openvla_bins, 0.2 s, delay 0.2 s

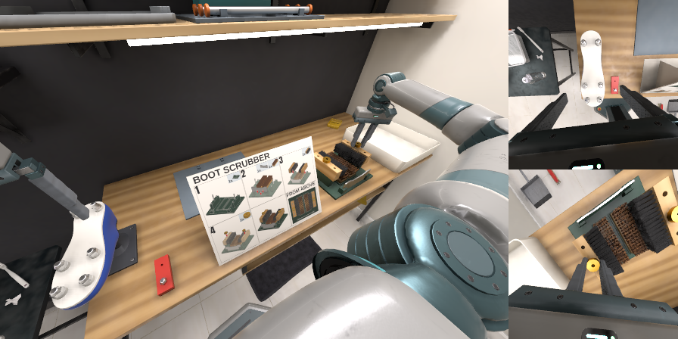R 474 -117 776, 2 70 72, -98 -12 14, 29. L -401 112 310, 0 72 69, 83 -39 41, 128. Base. Camera 585, 0 -72 -69

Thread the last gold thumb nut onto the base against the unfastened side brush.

128 128 127 128 128 128 0 128 128 128 128 128 128 255 128 128 128
